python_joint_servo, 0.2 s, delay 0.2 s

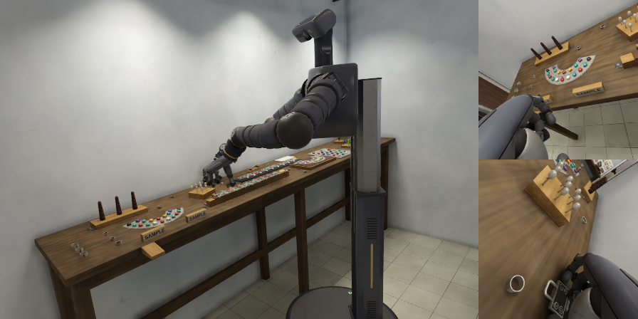R joints 48 36 -55 38 100 -41 -85, 659 -379 -3, 23 -16 -96, 59 81 0, 30, tips 15 16 107, 16 78 107, 7 43 74, -10 40 66, -21 39 60. L joints 55 66 -76 126 37 -60 58, 469 229 166, 0 0 -100, -98 20 0, 28, tips 16 -17 107, 17 -77 108, 6 -44 74, -10 -40 66, -21 -39 60. Torso joints 839. Base. Camera 228 1330 521, 14 -97 -22, -99 -13 -9
right.servo_j([0.830, 0.628, -0.957, 0.663, 1.745, -0.710, -1.485])
right.gripper.move(0.030)
right.move_thumb(0.015, 0.016, 0.107)
right.move_index(0.016, 0.078, 0.107)
right.move_middle(0.007, 0.043, 0.074)
right.move_ring(-0.010, 0.040, 0.066)
right.move_little(-0.021, 0.039, 0.060)
left.servo_j([0.957, 1.154, -1.327, 2.191, 0.651, -1.049, 1.011])
left.gripper.move(0.028)
left.move_thumb(0.016, -0.017, 0.107)
left.move_index(0.017, -0.077, 0.108)
left.move_middle(0.006, -0.044, 0.074)
left.move_ring(-0.010, -0.040, 0.066)
left.move_little(-0.021, -0.039, 0.060)
torso.move(0.839)
base.move(0.000, 0.000, 0.000)

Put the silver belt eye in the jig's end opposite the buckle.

right.servo_j([0.831, 0.626, -0.955, 0.659, 1.746, -0.711, -1.489])
right.gripper.move(0.021)
right.move_thumb(0.017, 0.022, 0.106)
right.move_index(0.017, 0.071, 0.108)
right.move_ring(-0.010, 0.040, 0.065)
left.servo_j([0.958, 1.152, -1.326, 2.191, 0.651, -1.050, 1.011])
left.move_thumb(0.016, -0.017, 0.106)
